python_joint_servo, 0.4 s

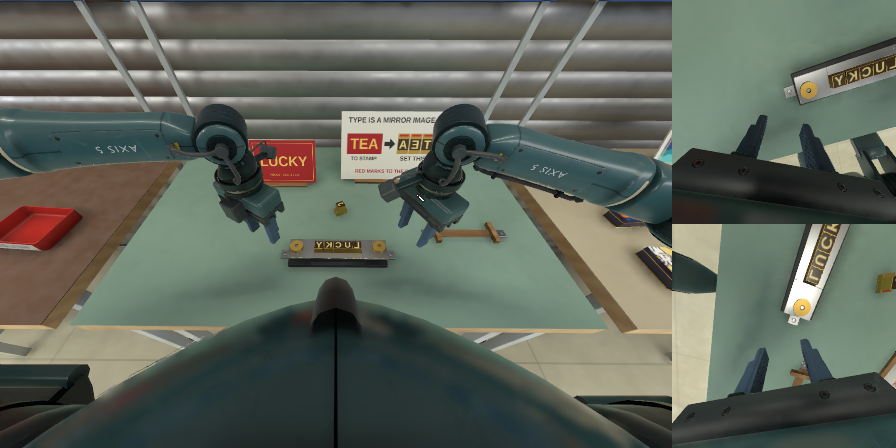R joints 78 46 -77 120 -96 97 133, 383 -157 125, 1 2 -100, 86 50 2, 46. L joints 97 44 -100 119 -88 83 -138, 386 148 123, 0 -1 -100, -53 -85 1, 46. Torso joints 364. Base. Head 0 51. Camera 105 0 486, 64 0 -77, 0 -100 0
right.servo_j([1.354, 0.805, -1.344, 2.099, -1.672, 1.687, 2.313])
right.gripper.move(0.046)
left.servo_j([1.694, 0.772, -1.740, 2.072, -1.529, 1.444, -2.411])
left.gripper.move(0.046)
torso.move(0.364)
base.move(0.000, 0.000, 0.000)
head.move(-0.001, 0.883)

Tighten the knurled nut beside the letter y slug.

right.servo_j([1.362, 0.826, -1.333, 2.107, -1.654, 1.698, 2.299])
left.servo_j([1.706, 0.793, -1.733, 2.080, -1.515, 1.460, -2.425])
